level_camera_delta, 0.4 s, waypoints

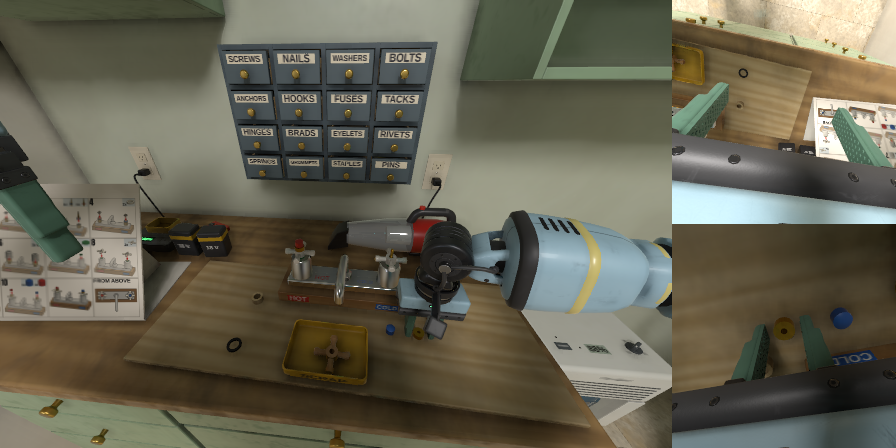R 169 426 267, 0 100 0, -99 0 12, 34. L -315 129 172, 0 100 0, -99 0 12, 110. Base. Head 7 32. Camera 452, 0 54 84, 100 0 0

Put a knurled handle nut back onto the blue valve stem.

R500500500500500500466 L500500500 B500500500
